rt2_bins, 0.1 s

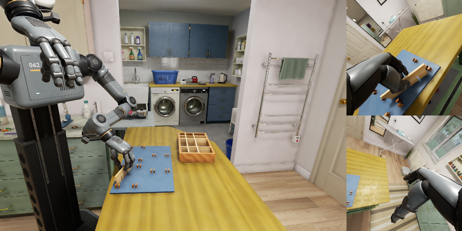R 516 -188 1318, 0 0 -100, 100 0 0, 96, tips 17 -13 122, 29 106 123, 6 107 125, -18 107 121. L 453 50 920, 9 3 -100, -97 -24 -9, 15, tips 17 -31 123, 25 -62 125, 6 -63 124, -13 -40 67. Base. Camera 960 -423 1363, -46 84 -30, 87 49 2

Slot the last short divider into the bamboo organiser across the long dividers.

0 128 128 128 128 128 128 0 128 128 128 128 128 128 128 128 128 128 128 128 128 128 128 128 128 128 216 128 128 128 128 128 128 128 128 128 128 128 128 128 128 128
